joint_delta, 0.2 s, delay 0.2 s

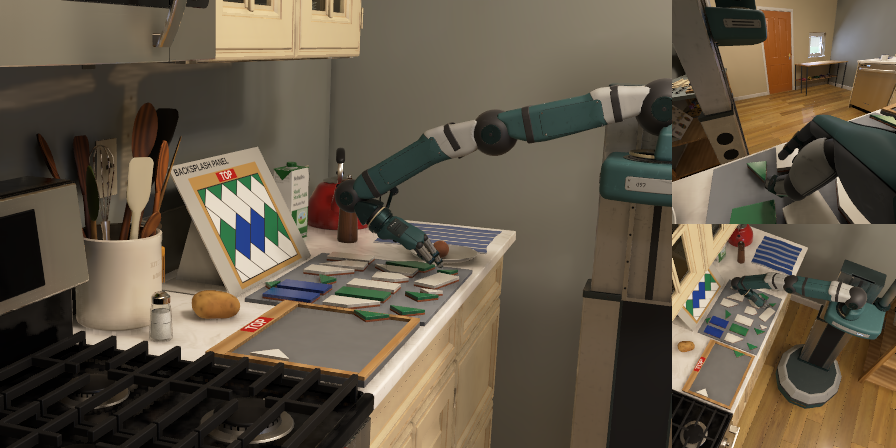R joints 89 96 28 111 -122, 29 -463 45, -51 46 -72, 67 75 0, 16, tips 15 25 125, 16 68 126, 6 44 75. Torso joints 852. Base. Camera 2009 33 540, -92 -34 -20, -35 94 3

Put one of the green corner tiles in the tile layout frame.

R515416678382463501t500500500i500500500m500500500 B500500500
